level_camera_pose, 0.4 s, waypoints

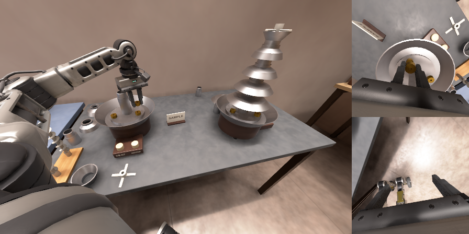R 445 212 48, 0 100 0, 85 0 -52, 110. L -174 274 456, 0 100 0, -75 0 -66, 26. Base. Head 31 38. Camera 465, 0 61 79, 100 0 0
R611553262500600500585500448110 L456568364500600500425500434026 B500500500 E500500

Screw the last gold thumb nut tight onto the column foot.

L456568364500600501425500434015 B546499483
